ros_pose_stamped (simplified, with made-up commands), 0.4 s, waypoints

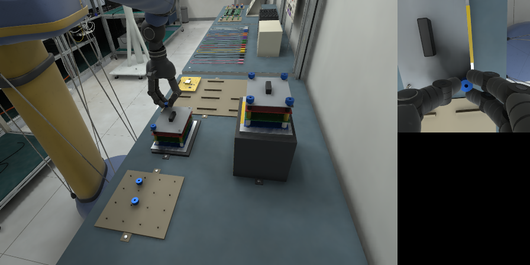R 487 -272 106, 0 0 -100, -89 45 0, 6, tips 0 -15 176, 15 13 177, -15 14 178. Base. Camera 570 -1029 538, 3 78 -62, 99 -10 -7
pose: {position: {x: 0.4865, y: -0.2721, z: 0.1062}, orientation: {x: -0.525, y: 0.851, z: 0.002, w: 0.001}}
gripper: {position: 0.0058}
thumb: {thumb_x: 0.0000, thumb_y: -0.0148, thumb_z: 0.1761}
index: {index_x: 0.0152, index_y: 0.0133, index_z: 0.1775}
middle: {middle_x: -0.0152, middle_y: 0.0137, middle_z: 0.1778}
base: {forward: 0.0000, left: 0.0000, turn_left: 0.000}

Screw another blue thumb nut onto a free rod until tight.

pose: {position: {x: 0.4849, y: -0.2734, z: 0.1058}, orientation: {x: -0.168, y: 0.986, z: 0.003, w: 0.001}}
gripper: {position: 0.0000}
thumb: {thumb_x: 0.0000, thumb_y: -0.0080, thumb_z: 0.1733}
index: {index_x: 0.0152, index_y: 0.0086, index_z: 0.1757}
middle: {middle_x: -0.0152, middle_y: 0.0081, middle_z: 0.1751}
